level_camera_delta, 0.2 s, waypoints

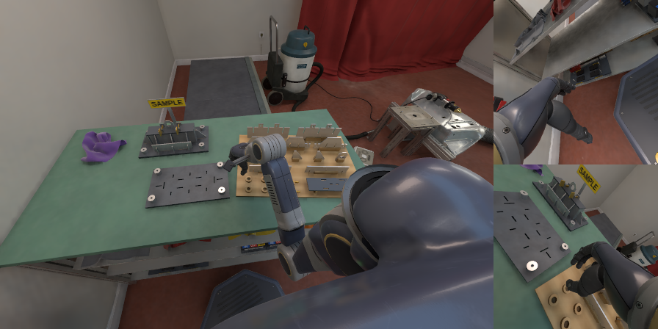R -28 536 397, -5 100 1, -53 -3 85, 32, tips 15 23 124, 24 71 125, 6 71 125, -10 40 66, -21 40 59. L -267 982 -149, 0 100 0, 47 0 -88, 96, tips 15 12 123, 21 -106 124, 4 -106 125, -13 -107 122, -28 -104 102. Base. Head -28 52. Camera 1505, 0 79 61, 100 0 0

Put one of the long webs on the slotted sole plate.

R542497528501508500501t500499500i500500500m500500500r500500500l500500500 L500500500 B500500500 E501500
